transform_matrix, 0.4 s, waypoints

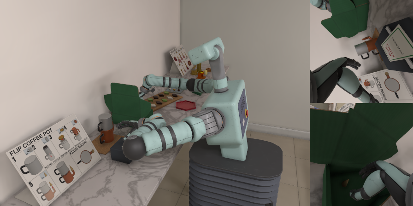R 632 -197 105, -12 14 -98, 80 60 -1, 44, tips 13 11 104, 18 69 105, 4 66 105. L 516 211 169, 67 59 -45, -70 70 -13, 81, tips 12 13 102, 18 -92 103, 3 -93 104. Base. Camera -120 1182 832, 38 -83 -40, -91 -40 -3
right matrix: -0.589 0.799 -0.123 0.632 0.786 0.601 0.142 -0.197 0.187 -0.013 -0.982 0.105; gripper: 0.044; thumb: 0.013 0.011 0.104; index: 0.018 0.069 0.105; middle: 0.004 0.066 0.105
left matrix: -0.242 -0.699 0.673 0.516 -0.402 0.704 0.586 0.211 -0.883 -0.129 -0.451 0.169; gripper: 0.081; thumb: 0.012 0.013 0.102; index: 0.018 -0.092 0.103; middle: 0.003 -0.093 0.104
base: 0.000 0.000 0.000

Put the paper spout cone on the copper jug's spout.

right matrix: -0.471 0.872 -0.134 0.641 0.839 0.490 0.237 -0.185 0.272 -0.001 -0.962 0.081; gripper: 0.034; thumb: 0.013 0.018 0.104; index: 0.018 0.061 0.105; middle: 0.004 0.063 0.105
left matrix: -0.242 -0.699 0.673 0.516 -0.401 0.704 0.586 0.211 -0.884 -0.128 -0.450 0.169; thumb: 0.013 0.013 0.102; index: 0.018 -0.093 0.102
